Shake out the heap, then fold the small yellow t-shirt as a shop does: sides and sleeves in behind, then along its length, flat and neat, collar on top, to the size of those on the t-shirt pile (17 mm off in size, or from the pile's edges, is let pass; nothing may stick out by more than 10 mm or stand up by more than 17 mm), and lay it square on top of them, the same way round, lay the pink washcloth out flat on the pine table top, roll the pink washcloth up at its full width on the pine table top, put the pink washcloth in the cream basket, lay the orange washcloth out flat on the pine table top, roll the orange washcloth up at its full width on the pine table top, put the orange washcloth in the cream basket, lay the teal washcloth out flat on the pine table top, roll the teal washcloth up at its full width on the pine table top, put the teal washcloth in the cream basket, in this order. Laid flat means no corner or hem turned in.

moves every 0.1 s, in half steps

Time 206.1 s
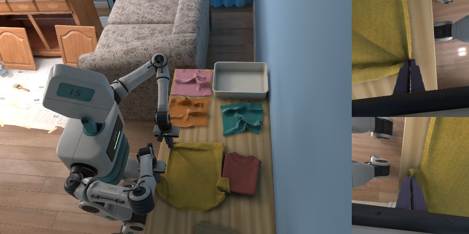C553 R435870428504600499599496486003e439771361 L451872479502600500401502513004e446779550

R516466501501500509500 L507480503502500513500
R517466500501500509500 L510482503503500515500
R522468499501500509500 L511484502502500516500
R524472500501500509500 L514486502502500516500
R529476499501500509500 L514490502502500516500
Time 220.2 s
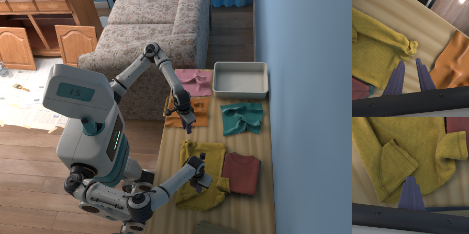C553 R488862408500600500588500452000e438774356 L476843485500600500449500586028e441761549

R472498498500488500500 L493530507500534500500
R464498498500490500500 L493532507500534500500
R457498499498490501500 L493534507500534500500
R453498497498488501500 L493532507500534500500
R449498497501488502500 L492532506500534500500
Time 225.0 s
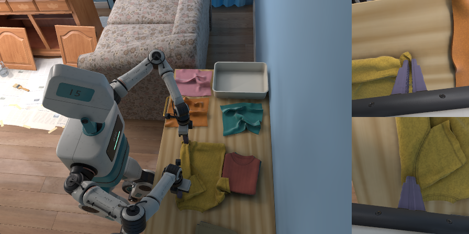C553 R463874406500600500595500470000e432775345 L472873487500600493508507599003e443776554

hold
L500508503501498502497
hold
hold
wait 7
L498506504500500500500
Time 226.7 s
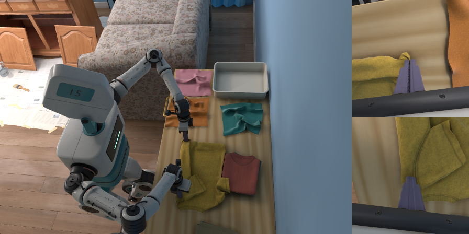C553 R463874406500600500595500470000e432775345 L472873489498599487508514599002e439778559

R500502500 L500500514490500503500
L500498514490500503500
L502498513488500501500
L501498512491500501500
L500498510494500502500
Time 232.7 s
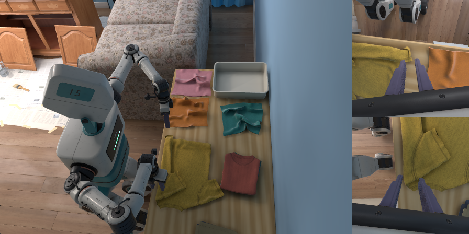C553 R439853410500600500596500472040e425761340 L448853503499598478485522597022e406784579

R514456500501496502500 L513458498505466504500
R517458500501496502500 L515460497505466504500
R520460500500496500500 L517462496505466504500
R523460501498496501500 L517462496505468504500
R526462501500496500500 L520462493505468504500
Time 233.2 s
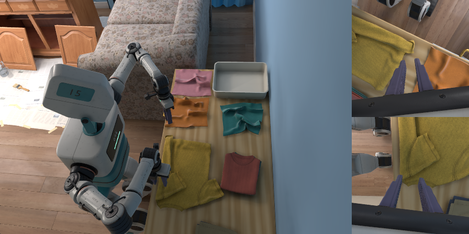C553 R444841410499600500597501476040e422757340 L452842502503599483454516587022e411780577

R530464501500496500500 L522464489503466505500
R532464500500496500500 L523466488505466504500
R534466500499496498500 L525466487505466504500e532466480
R537468500499496498500 L527468486505466504500e533462474
R538470502500496500500 L527470483505466504500
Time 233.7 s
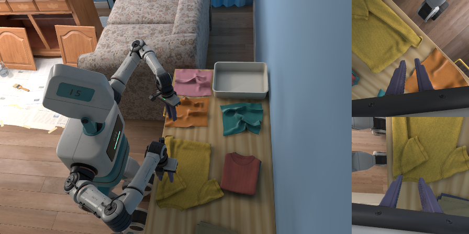C553 R453831410500600500598500479040e423755342 L459832499504599489428510569022e420771572

R540472501500496500500 L529472479505468504500
R544474500500496500500 L531472478505468504500
R547478501500496500500e511492519 L531474475505466504500
R548482502500496500500 L533476471504466502500
R550484501499496498500 L536480467504466502500
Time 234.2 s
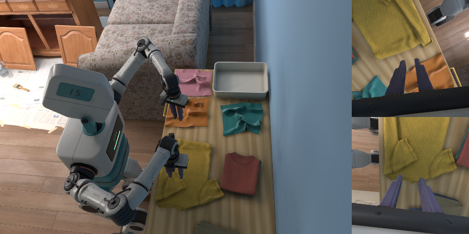C553 R465824410499600500599501483040e426754347 L467825492502600495410504542022e430762562

R552486500499496498500 L534484466505468504500
R552488500 L533486464504470502500
R547492501500498500500 L530488466504472502500
R536496502 L525492473501478502500
R526498501500498497500 L518496480501486502500
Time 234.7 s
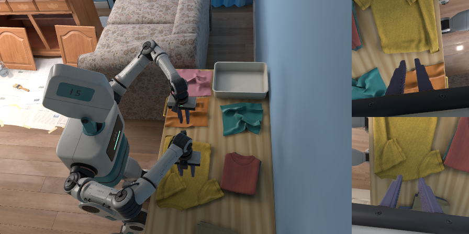C553 R478822410499600500599501486040e430756353 L476821483500600499401500516022e439757549

R514498500 L510498490
R504500499 L503498498
L500500500499500498500
hold
hold
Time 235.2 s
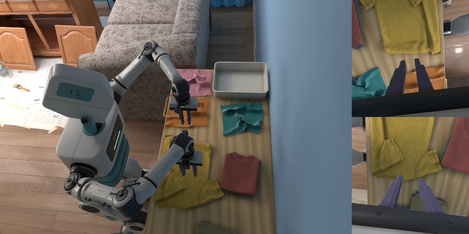C553 R480822410500600500599500486040e431756353 L477821482500600499401500513022e440756548

R507508503500496500491 L506508498500498500514
R515518507500492500500 L515518497500494500500
R524532513498488501500 L524532495500490500500e511504485
R530540515500486500496 L529540492500488500500
R536546519500482500500 L535546490500486500500
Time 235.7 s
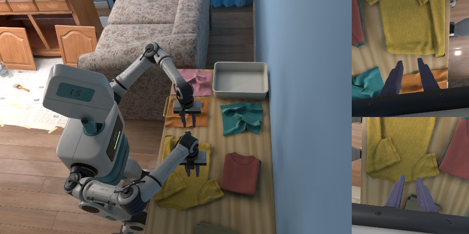C553 R484828413499600500600501495028e434760357 L481827480500600499400500507036e443758545

R538550519500480500500 L538552488502486499500
R538554519500480500500 L541554488502484499500
R538554519500480497500 L539552489500484500500
R540552521500480497500 L539552489499484498500
R541552520500480500500 L539554489499484498500
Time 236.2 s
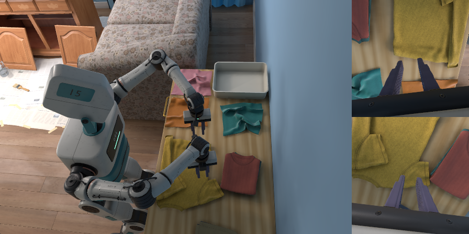C553 R495842418499600500599501514028e441770367 L492842477499600500400499492036e450764538

R540552521500480500500 L541554488500486497500
R538552519500482497500 L541552488500486497500
R537548518500482497500 L536548492500486500500
R533542516499484498500 L531542492500488500500e515516472
R527532513499488498500 L524532493499490498500
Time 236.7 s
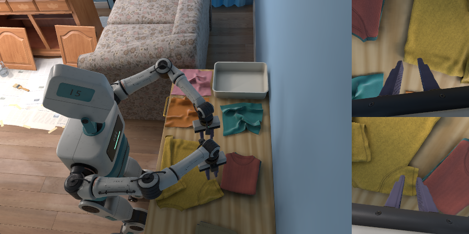C553 R505856423499600500595501531028e445780381 L502856474499600501402499479036e455771530

R519522509500492497500 L518522494500492497500
R509512506 L510512497
R504504502500498500500
hold
hold
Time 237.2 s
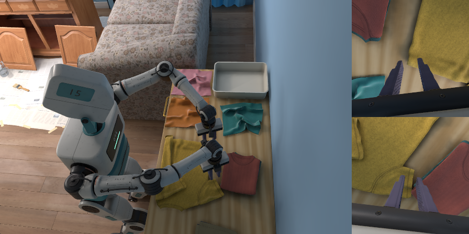C553 R508859424499600500594501535028e445783385 L505859474500600501403500475036e456772527

R498506501 L500506500
R500512500 L500514500
R500522500 L500522500498502501500
R500530500 L500526497
R500534500502500499500 L500532497499502498500
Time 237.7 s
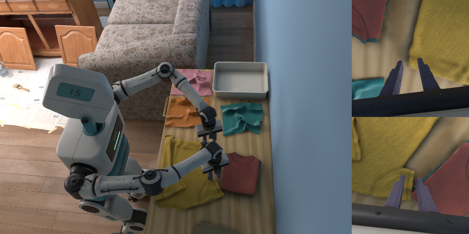C553 R508863424499600500594501535028e445786385 L505863473500600500403500476036e457775527

R502536499 L499536498499502498500
R500534497 L500534500500502500500
R500530500 L503530500500502500500
R500524500 L502522499
R500518500 L499516498500502500500
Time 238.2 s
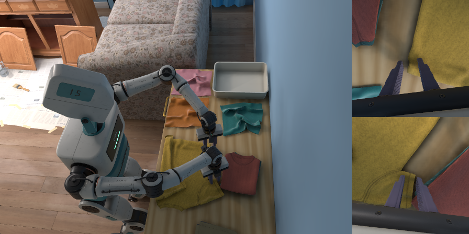C553 R508872424500600500594500535028e445790385 L505871473500600500402500478036e458779526

L500508500
R500502500
hold
L500500500
hold
R500502500 L500502500
R500504500 L500506500
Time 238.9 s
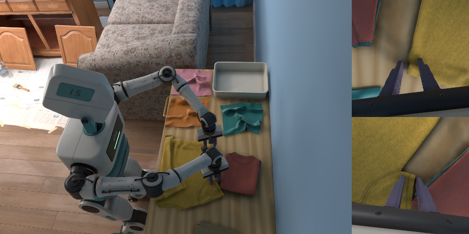C553 R508873424500600500594500535028e445791385 L505872473500600500402500479036e458780526

R500504500 L500508500
R500504500 L500506500
L500506500
R500502500 L500506500
R500504500 L500508500
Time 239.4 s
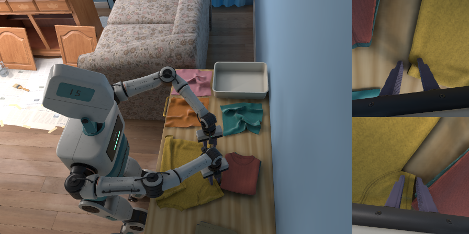C553 R508874424500600500594500535028e445791385 L505874473500600500402500479036e458780526

L500508500
hold
hold
hold
R501502502
R501504502
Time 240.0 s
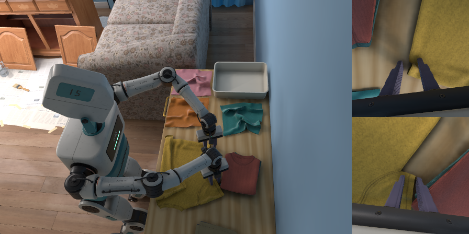C553 R508875424500600500594500535028e445792386 L505874473500600500402500479036e458781526

R500504500
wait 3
R502504499 L500508500
R502506499
R500506500
hold
hold
R500506500500500500491 L500508500500500500491
hold
hold
R502504499
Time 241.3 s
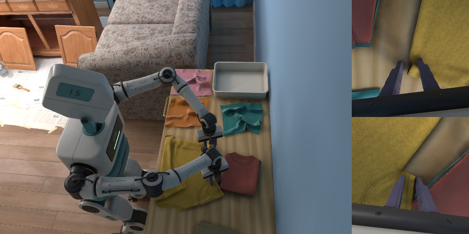C553 R508875424500600500594500535027e445792386 L505874473500600500402500479031e458781525

L500506500499500498491
R503506500500500500491
L501508502500500500491
R501506502500500497496
L501506502500500500494
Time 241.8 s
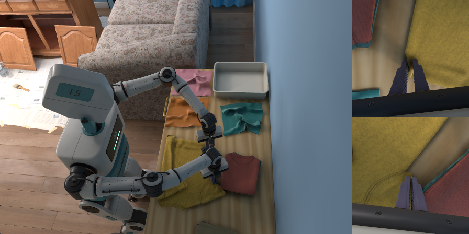C553 R508875424500600500594500535004e445792386 L505874473500600499402500479013e458781526

R502506499500500500497
L501508502500500500497
hold
R501506502
hold
L501508502500500500497
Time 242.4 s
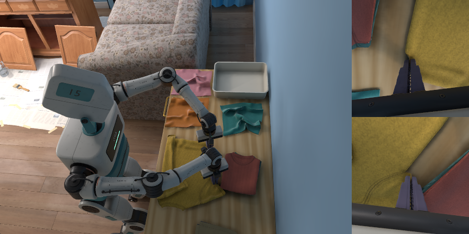C553 R508875424500600500594500535003e445792386 L505874473500600499402500479003e458781526

hold
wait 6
R500498500500502500500 L500504503500500497500
R498490501 L500498503502502496500
R496480501500504497500 L498492504502502496500
R494472502500506497500 L496484501501502494500
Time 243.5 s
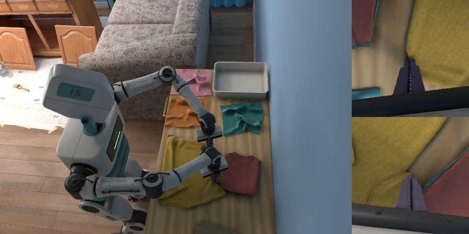C553 R507873424501600500594499533003e445790383 L505873473502600500402502479003e458780527

R490468500499506496500 L494476502500502493500
R487466502499506496500 L494474502499502491500
R484464502501508494500 L491476501499502491500
R481466504501510494500 L490478503499504491500
R478470503501512494500 L486480505499504491500
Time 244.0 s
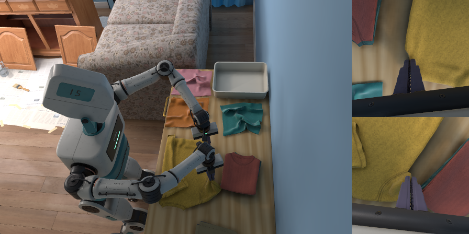C553 R503863425507600500596494526003e444782376 L502867474510599499402510482003e455774532

R475474503501512494500 L483482504499502491500
R472476503501512494500 L482482503499502488500
R472476503499512496500 L480484502499504488500
R471478504499512496500 L478486503500504490500
R469482505501512494500 L476488505500502490500
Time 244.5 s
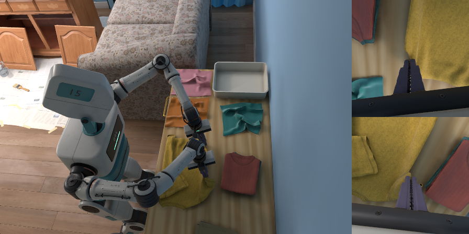C553 R496856426512599498598488515003e442774369 L497862475520598498403520485003e451770539

R468484503503512493500 L477490502499502488500
R466484504501512494500 L475492503499504488500
R466488504501512494500 L476492505499504488500
R465492506500512493500 L476494505501504487500
R463496504501514492500 L476498505501504487500e489490513
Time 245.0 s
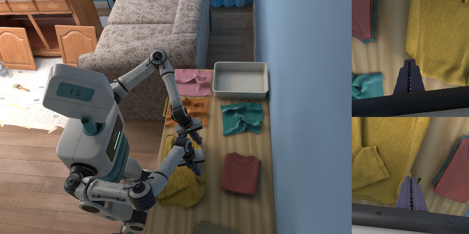C553 R487853427519598498598481504003e440769364 L491860476532595496406531488003e447768545

R463500504503514490500 L477500506500504486500e488490514
R463504504503514490500 L478504503500504486500e492502513
R466508504501514492500 L478506503502504486500e497508510
R467510506503514490500 L479508505502504486500e499514508
R466514504503514490500 L480508502500506486500e497518512
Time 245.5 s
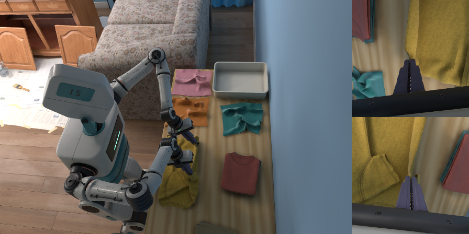C553 R477854428528596497595472490003e438765362 L484861477544590495410544491003e445768548

R468516503503514490500 L480510502500506486500e496524515
R469516505503514490500e500492510 L481510504501504487500e500528510
R469516505503514488500 L483510504502504486500
R469518505503514488500 L482510503501504484500
R471522504503512490500 L482514503501504484500
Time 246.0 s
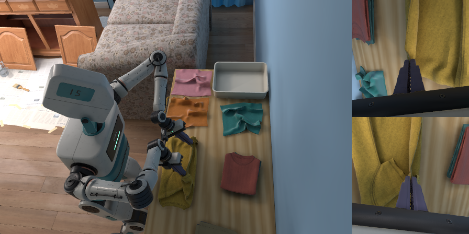C553 R468858430538592495590462477003e438764365 L479863478556583493417556496003e445775550

R472522503503512490500 L484516502502504486500e507534500
R475524503503510488500 L486518500502506486500e505540504
R477526502503510488500 L487518502501504484500e504546502
R480526502503508490500 L490518503501504487500
R484524502501506492500 L490518500502504489500
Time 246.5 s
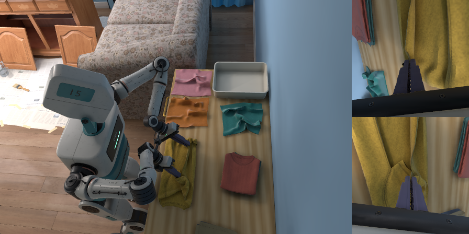C553 R462865430547588494583454467003e441768370 L475868478566575491425566500003e447785550

R488520501501506494500 L492514499501502492500e519496472
R491514501502504496500 L496510501501500494500e525470460
R496508501 Le516472474
hold
hold
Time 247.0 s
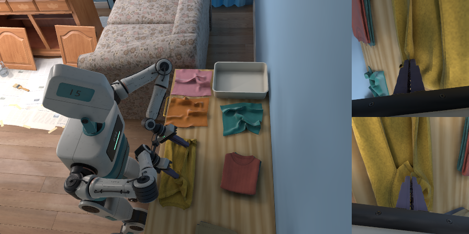C553 R460868431549587494580452465003e442771372 L474870478569572491428569501003e450782544

hold
L500500500
R500500500500500500517 L500500500500500500517
hold
hold
hold
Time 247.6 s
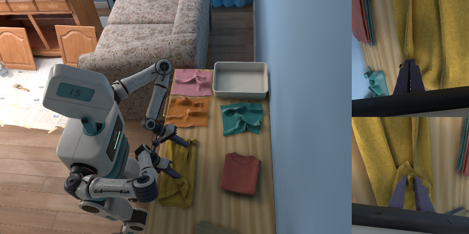C553 R460868431549587494580452465020e442771372 L474870478569572491428569501009e450782544

hold
hold
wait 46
R496496501500500503500 L496498501501502504500
R490492500499498506500 L490494503501502509500e489494515
R484486502499496508500 L485490503503502515500e483494527
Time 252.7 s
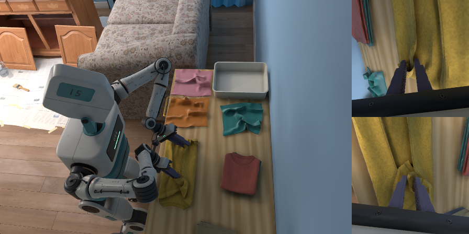C553 R459867431548588494581453466020e442770372 L473870479567574491426567502020e449781546

R482480503500496510500 L482486503505502521500e479492530
R483474504499496513500 L483478504506502525500e477480529
R487470502499494516500 L483474504504502527500
R490468500500494517500 L486470505504502527500
R494466499500494517500 L490468503505502528500
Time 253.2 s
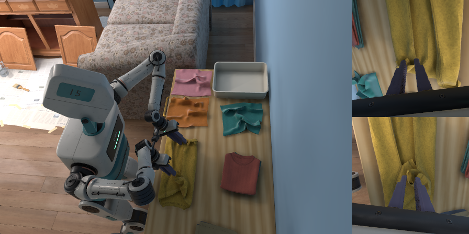C553 R455860431536593495588464470020e439765367 L469863480548588494413548506020e443775553

R498464494500492520500 L493464505505502528500
R502462489500490520500 L497460507504504527500
R506460481501490519500 L500456507504504527500
R512456472502490520500 L501452509504502527500
R517454466501490522500 L505448511504502527500
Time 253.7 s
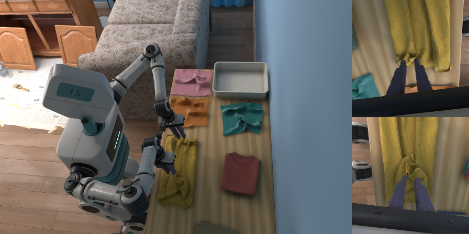C553 R456849427519598499596481478020e434762356 L468852481524597496404525510020e439766555

R521454460500490520500 L509446513504502527500e495474493
R524456461500492517500 L511448512503502525500
R524458461500492517500 L511450509503502522500
R521468468499494513500 L510460507504502517500
R515476477499496508500 L509470506503502510500
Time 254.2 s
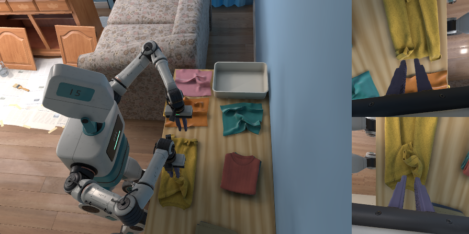C553 R462838417502600500599498485020e430762348 L471838484503600499401503513020e439761553

R508488487 L505484504502502506500
hold
R500500500500500500500 L500502500500500500500
hold
R501502502500498500491
R505506511500494500500
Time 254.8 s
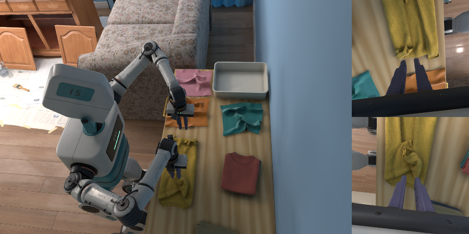C553 R463836415500600500599500487020e430762348 L472836485500600500401501514020e439760552

R510512525500490500500
R517520537500482500500
R520526545500476500495
R522534548500472500500e525512549
R520538549500468500497e525520549
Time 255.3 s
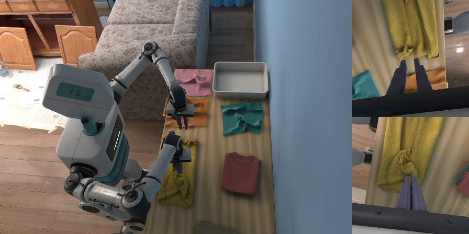C553 R467842425500600500600500506002e436765358 L472836485501600500401501514020e439761552

R518544546502466499500e523528543
R515546538502468499500
R513548528502468499500
R509550523502468499500
R507554513499472498500
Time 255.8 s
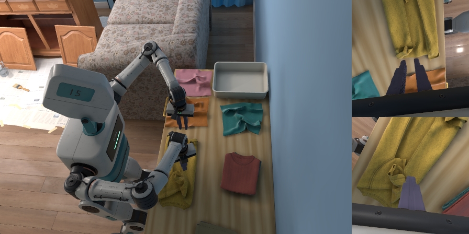C553 R471855435499600500593500536000e441773367 L472836485501600500401501514020e439761552

R503554508499478498500
R500554503502488499500
R499552498
R498542497
R496530498500500500500
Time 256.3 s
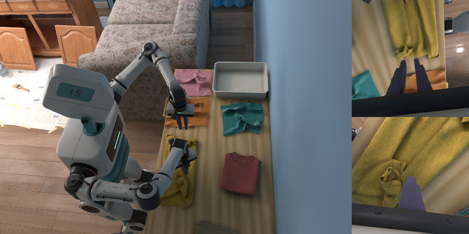C553 R471868436500600500589500546000e443781369 L472836485501600500401501514020e439761552

R497516500
R500504500
hold
hold
R496500498
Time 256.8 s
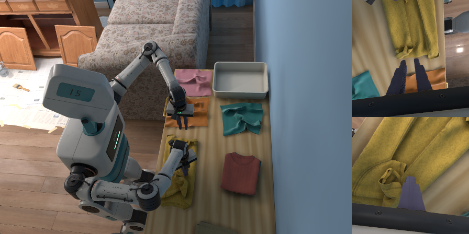C553 R471871435500600500589500546000e443782369 L472836485501600500401501514020e439761552

R493500493
R487500489
R483500487
R481500487
R478500486
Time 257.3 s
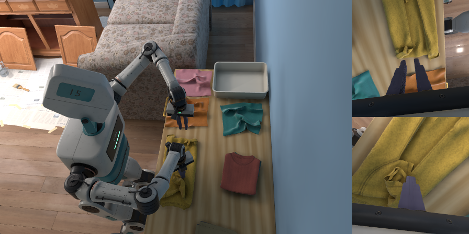C553 R467871432500600500589500546000e442781365 L472836485501600500401501514020e439761552

R477500485
R477500482
R478500483
R478500483
R477500485
